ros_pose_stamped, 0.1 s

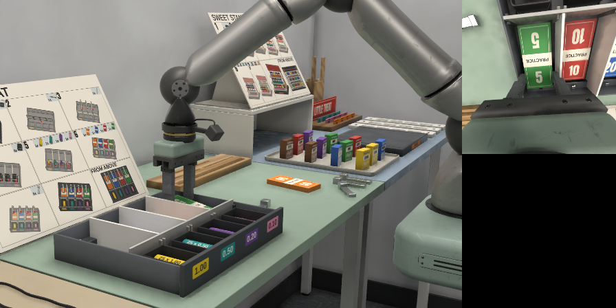R 542 289 46, 0 0 -100, 1 100 0, 55. Base. Camera -153 1290 415, 49 -84 -22, -86 -50 2
pose: {position: {x: 0.5416, y: 0.2887, z: 0.0461}, orientation: {x: 0.003, y: 1.000, z: 0.002, w: 0.001}}
gripper: {position: 0.0552}
base: {forward: 0.0000, left: 0.0000, turn_left: 0.000}

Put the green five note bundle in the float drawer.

pose: {position: {x: 0.5405, y: 0.2888, z: 0.0403}, orientation: {x: 0.002, y: 1.000, z: 0.002, w: 0.000}}
gripper: {position: 0.0452}
